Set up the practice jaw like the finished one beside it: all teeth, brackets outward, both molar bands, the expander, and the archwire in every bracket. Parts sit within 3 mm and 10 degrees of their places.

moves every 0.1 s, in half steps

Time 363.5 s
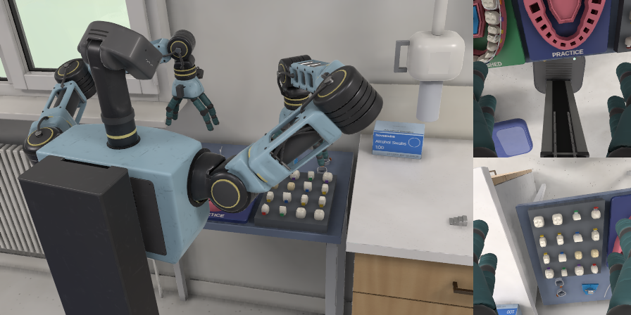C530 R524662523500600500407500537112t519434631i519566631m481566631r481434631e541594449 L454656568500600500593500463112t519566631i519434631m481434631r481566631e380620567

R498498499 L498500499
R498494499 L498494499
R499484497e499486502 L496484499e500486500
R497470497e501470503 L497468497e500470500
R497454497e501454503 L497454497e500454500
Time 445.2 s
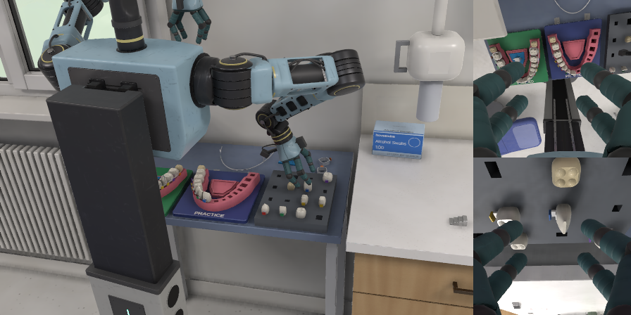C530 R534708569542590489526500596052t518466631i519534631m481534631r481466631e552613529 L455610615500600500593500462050t519533631i519467631m481467631r481533631e381576610

R531506503
hold
hold
R500500500
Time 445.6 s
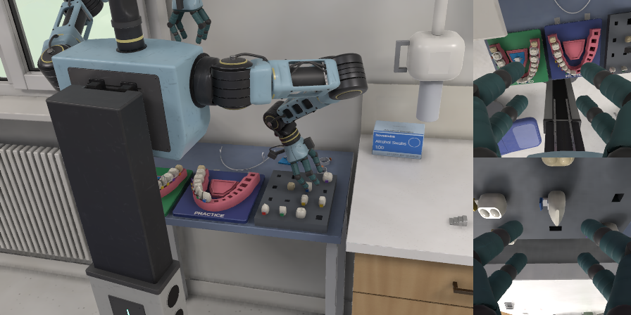C530 R538709570542590490525500597052t518466631i519534631m481534631r481466631e553614527 L455610615500600500593500462050t519533631i519467631m481467631r481533631e381576610

hold
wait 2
R496504499t500505500i500495500m500495500r500505500
R496512499
R496526499498500499500i500495500r500505500
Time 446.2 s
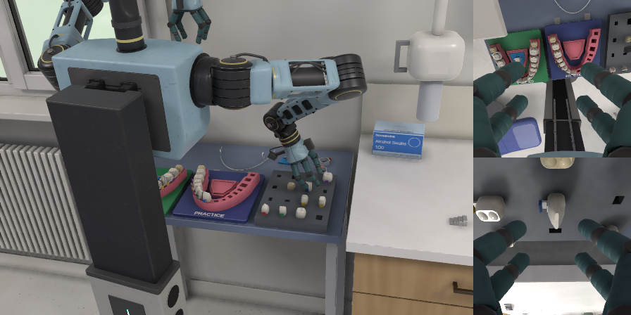C530 R538711570542590490525500597045t518470631i519531631m481531631r481470631e553615527 L455610615500600500593500462050t519533631i519467631m481467631r481533631e381576610

R496536499t500504500i500495500m500495500r500505500
R498534499t500504500i500495500m500495500r500505500
R498526499t500504500i500495500m500495500r500505500
R498514499t500504500i500494500m500495500r500505500
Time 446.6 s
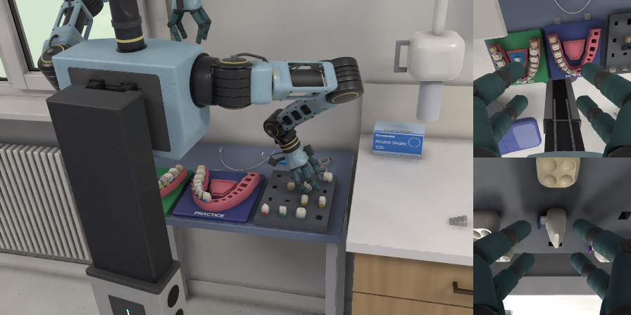C530 R538716570543590489525500597035t518474631i519526631m481526631r481475631e551617530 L455610615500600500593500462050t519533631i519467631m481467631r481533631e381576610

Rt500504500i500494500m500495500r500505500
Rt500504500i500494500m500495500r500505500
Rt500504500i500494500m500495500r500505500
Rt500504500i500494500m500495500r500505500
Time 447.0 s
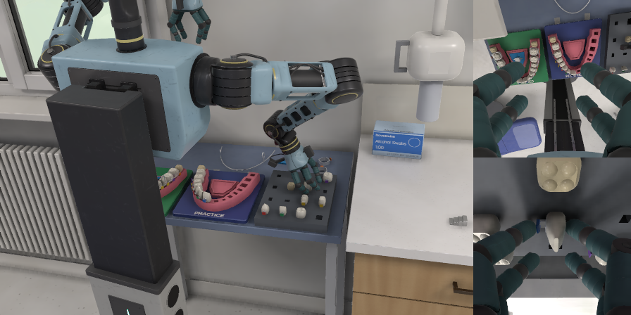C530 R538717570543590489525500597024t518479631i519519631m481520631r481480631e551618530 L455610615500600500593500462050t519533631i519467631m481467631r481533631e381576610

Rt500504500i500494500m500495500r500505500
Rt501499500i500500499m500495500r500505500
R499502497i500500499m500495500r500505500
R499498497m500495500r500505500
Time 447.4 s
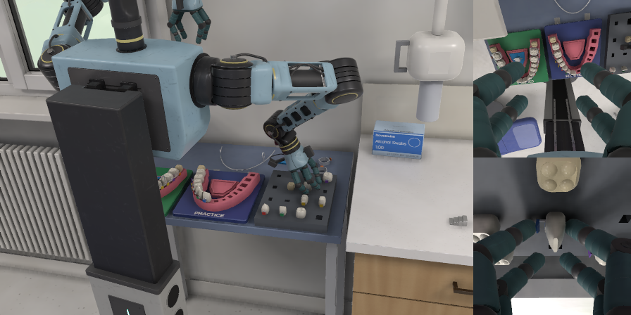C530 R538717570543590489525500597025t519478631i519519631m481515631r481486631e551618530 L455610615500600500593500462050t519533631i519467631m481467631r481533631e381576610

R498492499t500503500i500494499m500497499r500503499
R494474498t500509498i500486496m500490496r500510496
R493448497500498500500t500511497i500483494m500488494r500512494
R474430495500496500500t500507498i500490497m500495498r500505498
